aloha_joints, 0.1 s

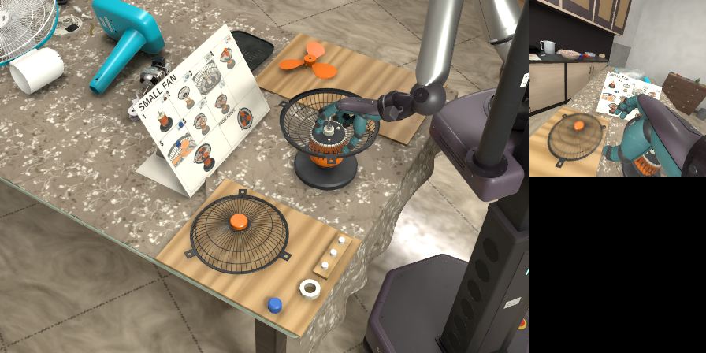R joints -30 40 69 137 54 -69 -20, 145 422 317, 1 49 -87, 83 48 28, 61, tips 15 9 124, 23 85 125, 6 84 125, -10 40 66, -21 39 60. Torso joints 790. Base. Camera -839 946 1391, 64 -23 -74, -35 -94 -1
[-0.530, 0.699, 1.201, 2.397, 0.947, -1.199, -0.353, 0.63, 0.015, 0.009, 0.124, 0.023, 0.085, 0.125, 0.006, 0.084, 0.125, -0.010, 0.040, 0.066, -0.021, 0.039, 0.060, 0.790, 0.000, 0.000, 0.000]

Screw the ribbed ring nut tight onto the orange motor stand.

[-0.712, 0.793, 1.106, 2.328, 0.857, -1.209, -0.459, 0.63, 0.015, 0.009, 0.124, 0.023, 0.084, 0.125, 0.006, 0.084, 0.125, -0.010, 0.040, 0.066, -0.021, 0.039, 0.060, 0.790, 0.000, 0.000, 0.000]
